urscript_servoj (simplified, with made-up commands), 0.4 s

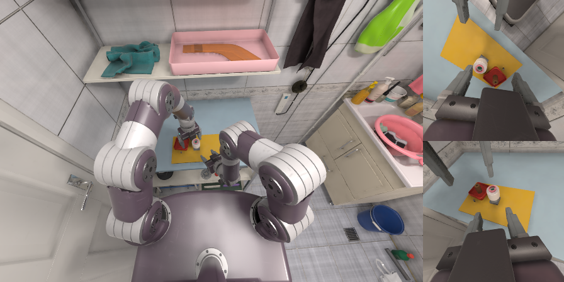R joints -31 23 81 86 0 -69 1, 389 11 964, 73 44 -52, 52 -86 -1, 54. L joints -13 32 33 86 0 29 -136, 455 99 1006, -1 0 -100, -52 86 0, 90. Torso joints 858. Base. Camera 11 -1 1719, 53 -1 -85, -2 -100 0
right: servoj([-0.5464, 0.4050, 1.4162, 1.4995, -0.0012, -1.1999, 0.0100])
right: rq_move(110)
left: servoj([-0.2241, 0.5638, 0.5724, 1.5005, 0.0057, 0.5105, -2.3793])
left: rq_move(11)
set_torso([0.858])
set_base([0.000, 0.000, 0.0000])

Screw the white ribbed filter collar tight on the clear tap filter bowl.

halt
